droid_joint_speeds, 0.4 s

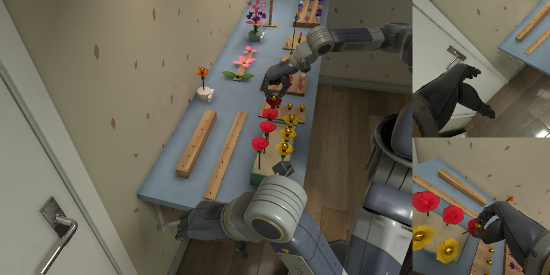R joints 64 72 -88 114 55 -67 37, 476 -192 202, -1 4 -100, 97 25 1, 14, tips 15 33 124, 24 63 125, 6 61 125, -10 41 60, -21 40 55. L joints 90 52 -37 119 67 -111 -4, 334 421 303, 0 0 -100, -100 0 0, 96, tips 15 12 123, 21 -106 124, 4 -106 125, -13 -107 122, -28 -104 102. Torso joints 590. Base. Camera 148 676 872, 43 -59 -69, -84 -54 -6

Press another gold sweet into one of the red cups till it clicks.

[0.01, -0.05, -0.06, -0.02, -0.06, 0.04, -0.01, 1.00, 0.001, 0.014, -0.009, -0.003, -0.008, -0.004, -0.002, -0.009, -0.004, 0.000, 0.002, -0.004, 0.000, 0.002, -0.005, -0.01, 0.00, 0.00, 0.00, -0.01, 0.00, 0.00, 0.00, 0.000, 0.000, 0.000, 0.000, 0.000, 0.000, 0.000, 0.000, 0.000, 0.000, 0.000, 0.000, 0.000, 0.000, 0.000, 0.000, 0.000, 0.000, 0.000]
